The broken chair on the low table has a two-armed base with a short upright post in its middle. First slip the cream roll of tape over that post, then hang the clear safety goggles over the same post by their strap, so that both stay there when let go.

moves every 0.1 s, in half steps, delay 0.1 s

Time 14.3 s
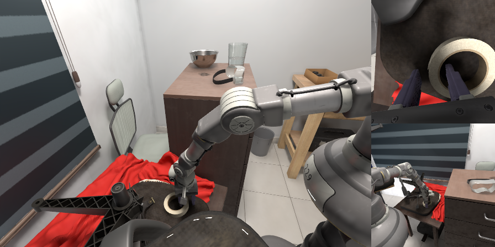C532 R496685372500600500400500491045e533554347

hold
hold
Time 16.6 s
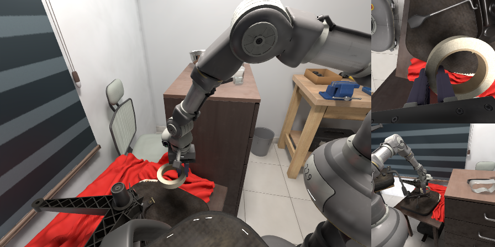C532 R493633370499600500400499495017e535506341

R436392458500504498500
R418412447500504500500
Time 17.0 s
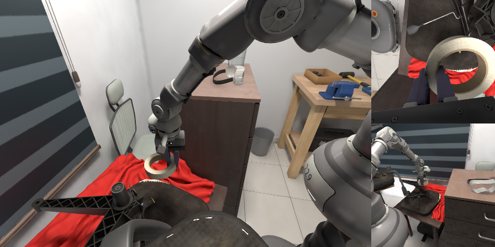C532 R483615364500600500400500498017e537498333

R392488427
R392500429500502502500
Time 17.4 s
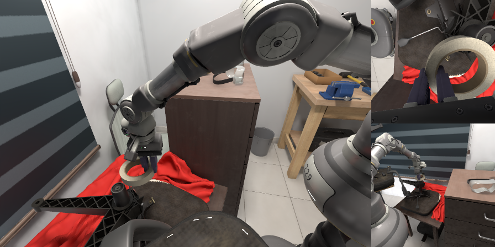C532 R466611352501600500400501500017e533508327

R443502462
R468500478
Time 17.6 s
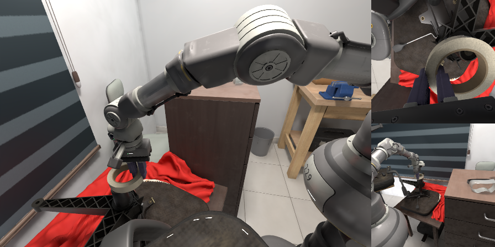C532 R459611347501600501400501500017e531516326

hold
hold
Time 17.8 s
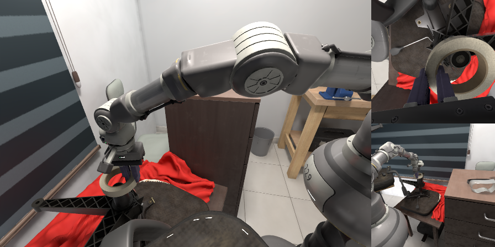C532 R455611345501600501400501500017e531520326

hold
hold
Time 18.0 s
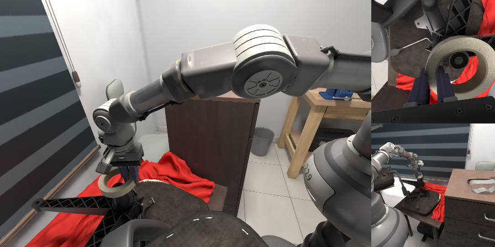C532 R455611345500600500400500500017e531520327

R500510498
R500524498
R501544496
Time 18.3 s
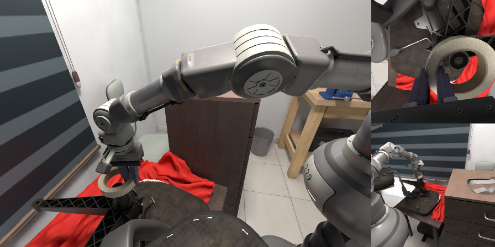C532 R455611345500600500400500500017e531520327

R499558498
R500570498500500502500
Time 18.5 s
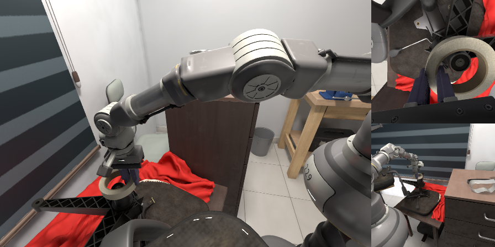C532 R455614344500600500400500500017e530523327

R500574500
R500572500
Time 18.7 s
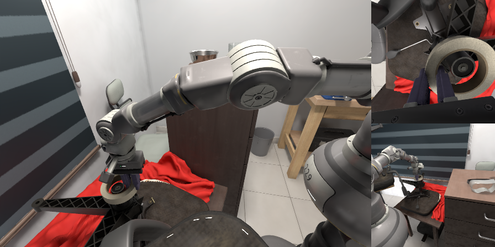C532 R454620344500600500400500500017e530527327

R500564500
R500552498
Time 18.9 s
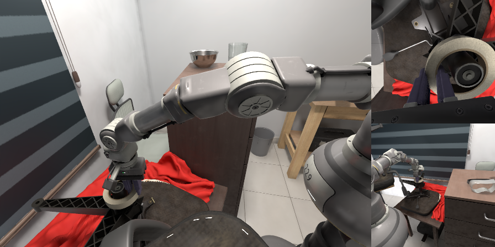C532 R455625344500600500400500500017e529532328

R500538498
R500522500
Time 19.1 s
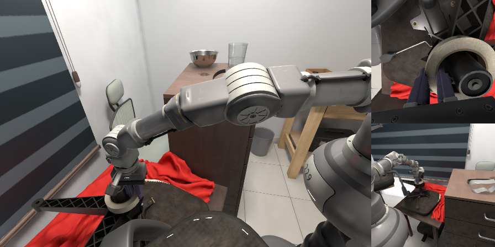C532 R454630344500600500400500500017e529536329

hold
hold
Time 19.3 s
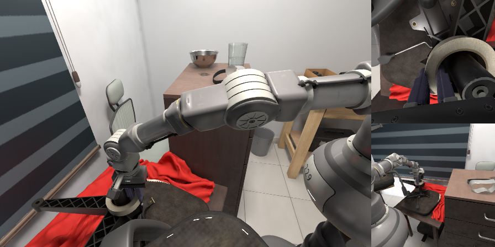C532 R454634344500600500400500500017e530539329

hold
R502500500500500500510
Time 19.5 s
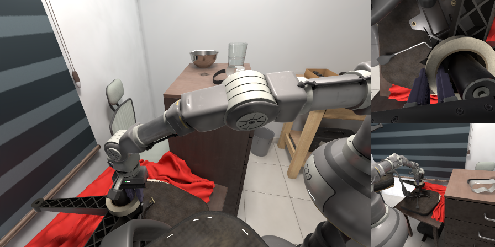C532 R454634344500600500400500500017e530539329

R502500500500500500507
hold
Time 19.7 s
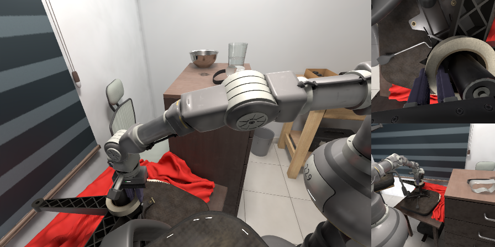C532 R454634344500600500400500500018e530539329

hold
R500496500
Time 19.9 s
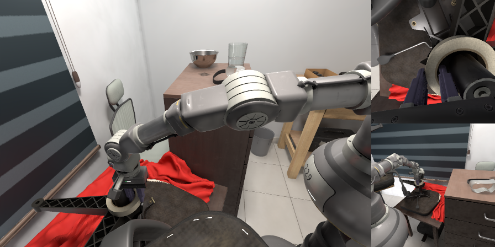C532 R454634344500600500400500500024e530539329

R500484500
R500468500
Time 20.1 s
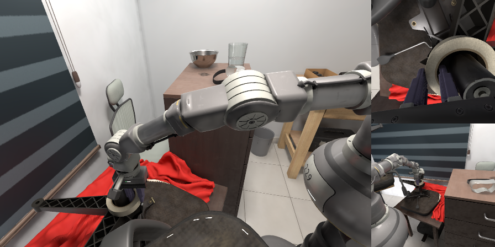C532 R454634344500600500400500500024e530539329

R500444500
R500422498
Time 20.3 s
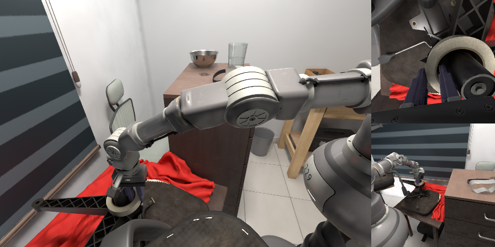C532 R454632344500600500400500500024e529537329

R502406499
R502402499
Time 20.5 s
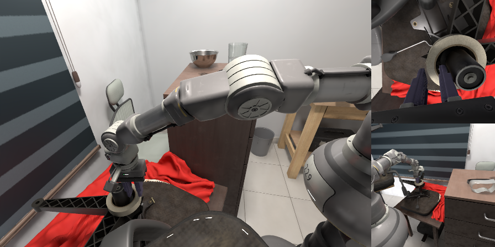C532 R454627344499600500400499500024e529532328

R502426500
hold
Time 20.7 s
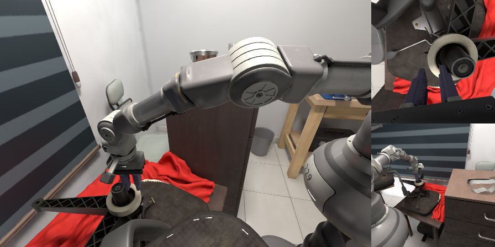C532 R454619344499600500400499500024e530525327

hold
hold
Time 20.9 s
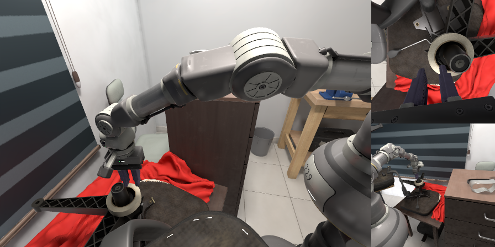C532 R455614344499600500400499500024e530521327

hold
hold
R518478519500500500540
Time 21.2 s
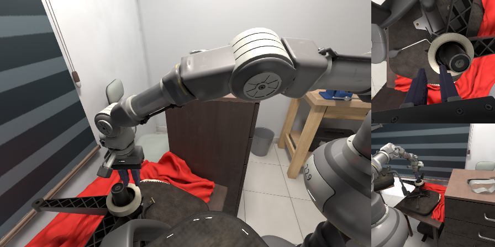C532 R454614344500600500400500500024e530521327

R538456540500500500540
R557432563500500500540
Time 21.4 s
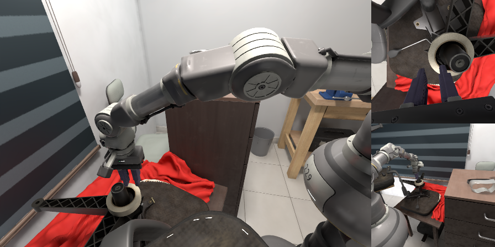C532 R455614344500600500400500500024e531521327

R570420576500500500540e530392513
R573416581500500500540
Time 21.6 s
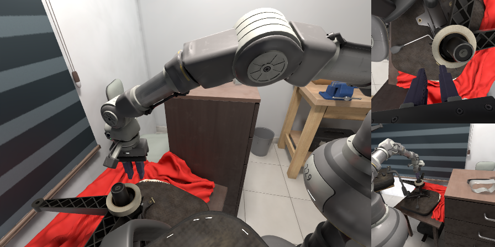C532 R459609349499600500400499500024e532512328

R577412582500498498535
R577412582
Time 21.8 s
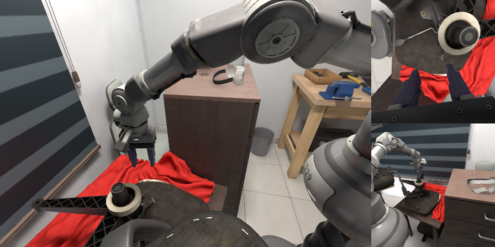C532 R465602356499600500400499500058e535503329

R576412584
R576412584
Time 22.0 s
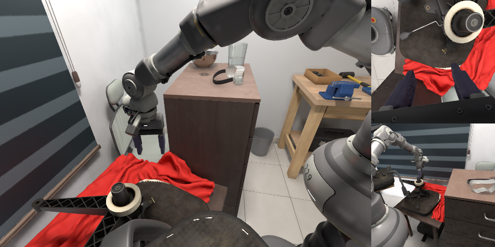C532 R471595363499600500400499500065e539495331

R576412584
R578414587
